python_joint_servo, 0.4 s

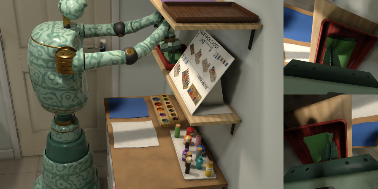R joints 95 -1 -51 44 102 -133 -8, 635 -68 1173, 20 1 -98, -98 -3 -20, 4. L joints 94 4 -51 49 106 -139 0, 632 102 1180, 20 2 -98, 98 4 21, 4. Torso joints 373. Base. Camera 154 -1751 1896, 16 86 -48, 99 -16 4
right.servo_j([1.653, -0.017, -0.895, 0.763, 1.777, -2.322, -0.136])
right.gripper.move(0.004)
left.servo_j([1.641, 0.063, -0.893, 0.859, 1.850, -2.432, 0.004])
left.gripper.move(0.004)
torso.move(0.373)
base.move(0.000, 0.000, 0.000)

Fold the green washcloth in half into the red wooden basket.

right.servo_j([1.651, -0.016, -0.895, 0.766, 1.779, -2.324, -0.133])
right.gripper.move(0.020)
left.servo_j([1.639, 0.064, -0.893, 0.863, 1.852, -2.433, 0.007])
left.gripper.move(0.020)
